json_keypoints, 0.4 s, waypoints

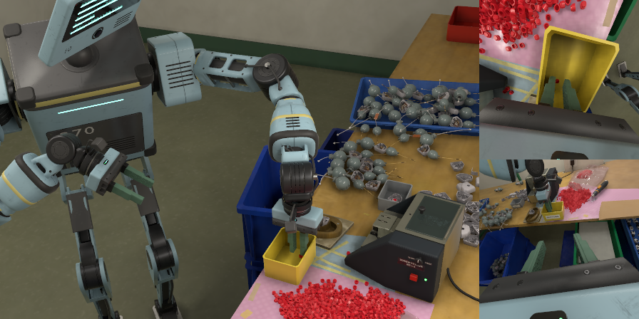R 468 68 210, 47 73 -49, 84 -54 -1, 55. L 619 395 42, 1 -1 -100, -71 -70 0, 16. Camera 1699 -27 1075, -80 22 -55, 31 95 -7
{"right": {"points": [411.3, -19.9, 268.7, 436.4, 88.7, 210.4, 499.6, 47.8, 209.9]}, "left": {"points": [618.3, 396.3, 161.9, 606.2, 382.7, 41.9, 631.9, 408.1, 41.9]}}

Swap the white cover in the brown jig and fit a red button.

{"left": {"points": [615.9, 401.0, 156.2, 603.5, 387.5, 36.2, 629.1, 412.9, 36.1]}}
